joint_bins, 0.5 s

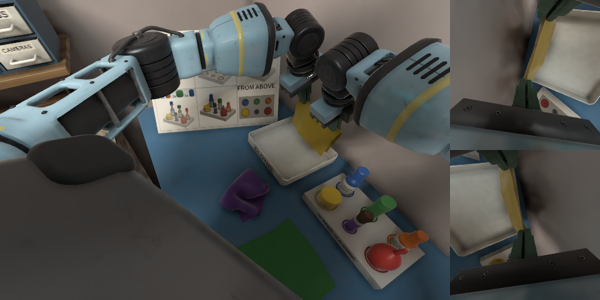R joints 120 -6 -93 55 67 -87 0, 651 29 120, 38 -19 -91, 80 -42 42, 2. L joints 114 24 -81 68 75 -71 -73, 709 134 122, 38 -19 -91, -80 42 -42, 2. Torso joints 367. Base. Head 36 52. Camera 189 44 482, 50 36 -79, 59 -81 0

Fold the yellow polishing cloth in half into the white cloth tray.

127 128 128 128 127 130 128 0 126 129 128 130 126 131 129 1 128 128 128 128 128 128
